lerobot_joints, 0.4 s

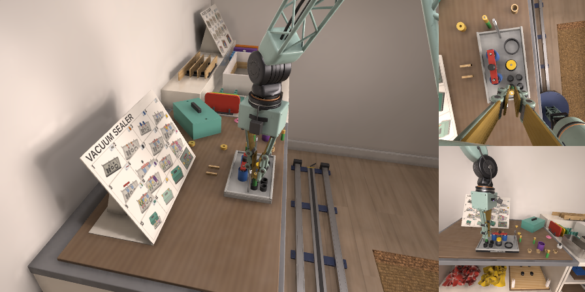R joints 53 28 116 0 36 51, 424 -521 97, 0 1 -100, -97 24 0, 13. Torso joints 69. Base. Camera 387 225 674, 17 -82 -55, -97 -22 2
{"j1.pos": 53.0, "j2.pos": 27.8, "j3.pos": 116.4, "j4.pos": 0.5, "j5.pos": 36.0, "j6.pos": 50.5, "grip.pos": 7, "t1.pos": 68.9, "forward.pos": 0.0, "left.pos": 0.0, "turn_left.pos": 0.0}

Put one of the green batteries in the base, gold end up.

{"j1.pos": 53.0, "j2.pos": 28.5, "j3.pos": 116.8, "j4.pos": 0.5, "j5.pos": 34.8, "j6.pos": 50.5, "grip.pos": 6, "t1.pos": 68.9, "forward.pos": 0.0, "left.pos": 0.0, "turn_left.pos": 0.0}
